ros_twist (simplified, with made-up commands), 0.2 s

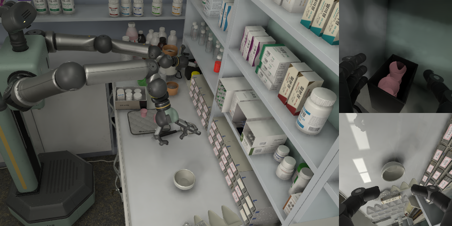R 672 -498 151, 26 -43 -86, 96 10 25, 48, tips 0 -34 129, 23 103 129, 0 32 131, -23 101 130. L 938 173 114, 83 46 -31, 50 -86 7, 100, tips 0 59 145, 23 -58 147, 0 -58 147, -23 -58 147. Camera 434 -1273 992, 20 74 -65, 98 -20 7

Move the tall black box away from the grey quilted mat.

right_twist: {linear: {x: 0.000, y: 0.000, z: 0.000}, angular: {x: 0.00, y: 0.00, z: 0.00}}
right_gripper: {position: 0.048}
right_thumb: {thumb_x: 0.000, thumb_y: 0.000, thumb_z: 0.000}
right_index: {index_x: 0.000, index_y: 0.000, index_z: 0.000}
right_middle: {middle_x: 0.000, middle_y: 0.000, middle_z: 0.000}
right_ring: {ring_x: 0.000, ring_y: 0.000, ring_z: 0.000}
left_twist: {linear: {x: -0.037, y: -0.039, z: 0.049}, angular: {x: 0.09, y: 0.06, z: 0.21}}
left_gripper: {position: 0.106}
left_thumb: {thumb_x: 0.000, thumb_y: 0.000, thumb_z: 0.000}
left_index: {index_x: 0.000, index_y: 0.000, index_z: 0.000}
left_middle: {middle_x: 0.000, middle_y: 0.000, middle_z: 0.000}
left_ring: {ring_x: 0.000, ring_y: 0.000, ring_z: 0.000}
